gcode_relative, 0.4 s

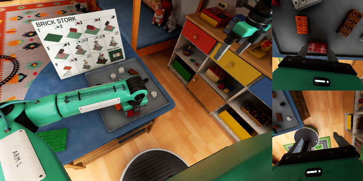R 422 -331 306, 0 0 -100, 0 -100 0, 110. L 435 59 25, 1 0 -100, -2 -100 0, 63. Base. Camera 199 184 607, 49 -27 -83, -37 -92 8

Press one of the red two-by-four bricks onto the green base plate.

T2 G91 G1 X1.2 Y27.6 Z37.6 A0.0 B0.0 C-0.5 S52.0
